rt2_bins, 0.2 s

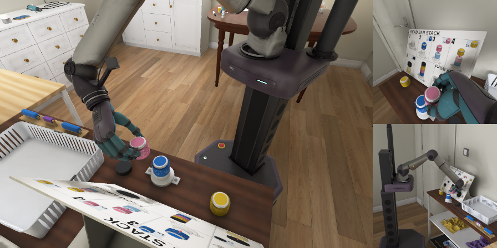R 548 -8 142, -47 45 -76, 70 72 0, 44, tips 14 18 124, 21 76 125, 4 76 126, -12 70 121, -28 72 109. Base. Camera 671 338 525, -48 -57 -67, -76 65 -1

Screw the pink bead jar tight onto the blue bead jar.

0 116 141 121 125 126 128 178 128 128 128 128 128 128 128 128 128 128 128 128 128 128 128 128 128 128
